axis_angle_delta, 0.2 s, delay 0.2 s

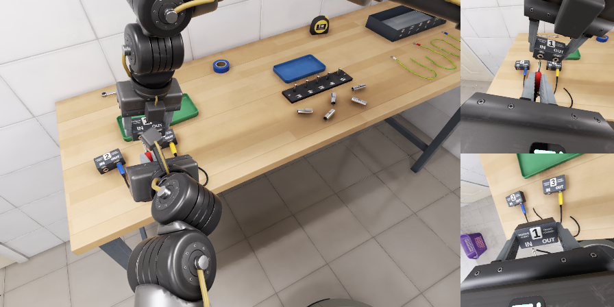R 700 -242 180, 36 0 -93, -68 -69 -26, 70. L 656 -170 171, 73 -54 -43, -67 -69 -27, 11. Camera 378 85 590, 24 -58 -78, -95 -32 -5

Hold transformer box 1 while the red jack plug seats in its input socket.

right position: 0.0 0.0 0.0; gripper: 6.0
left position: 0.8 -0.8 0.2; rotation: -0.56 -0.43 -0.71 0.7; gripper: 0.0
